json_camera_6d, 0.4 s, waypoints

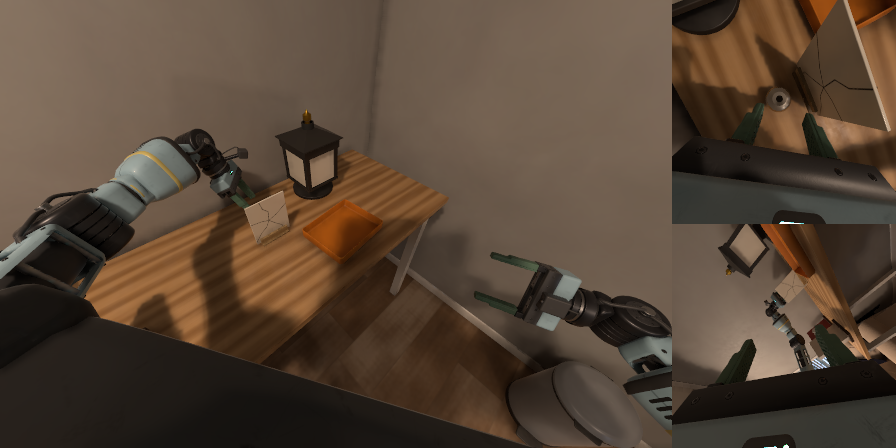R 319 111 466, -89 -29 36, -19 94 28, 83. L -278 -73 716, 40 61 69, 11 71 -69, 55. Base. Camera 576, 0 -70 -71
{"right": {"position": [0.319, 0.111, 0.466], "rotation": [0.423, -0.182, 0.888, -0.190, 0.940, 0.283], "gripper": 0.083}, "left": {"position": [-0.278, -0.073, 0.716], "rotation": [0.911, -0.351, -0.216, 0.110, 0.713, -0.693], "gripper": 0.055}, "base": [0.000, 0.000, 0.000]}

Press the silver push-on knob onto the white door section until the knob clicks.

{"right": {"position": [0.319, 0.111, 0.466], "rotation": [0.423, -0.182, 0.888, -0.190, 0.940, 0.284], "gripper": 0.083}, "left": {"position": [-0.276, -0.069, 0.724], "rotation": [0.912, -0.349, -0.216, 0.109, 0.714, -0.691], "gripper": 0.055}, "base": [0.000, 0.000, 0.000]}
